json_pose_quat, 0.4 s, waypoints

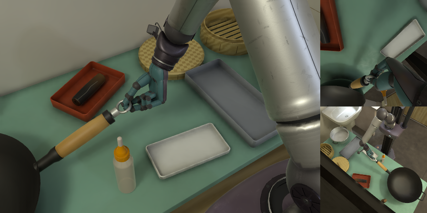R 511 100 1046, 2 94 -33, -16 -33 -93, 0, tips 14 42 123, 22 50 125, 6 50 125, -10 43 56, -22 42 51. Base. Camera 13 307 1620, 57 -36 -74, -52 -85 1
{"arm": {"position": [0.511, 0.100, 1.046], "rotation": [0.576, -0.813, 0.071, 0.040], "gripper": 0.000, "thumb": [0.014, 0.042, 0.123], "index": [0.022, 0.050, 0.125], "middle": [0.006, 0.050, 0.125], "ring": [-0.010, 0.043, 0.056], "little": [-0.022, 0.042, 0.051]}, "base": [0.000, 0.000, 0.000]}

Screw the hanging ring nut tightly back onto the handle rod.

{"arm": {"position": [0.509, 0.101, 1.046], "rotation": [0.504, -0.709, 0.408, 0.278], "gripper": 0.001, "thumb": [0.018, 0.058, 0.116], "index": [0.021, 0.042, 0.121], "middle": [0.005, 0.041, 0.120]}}
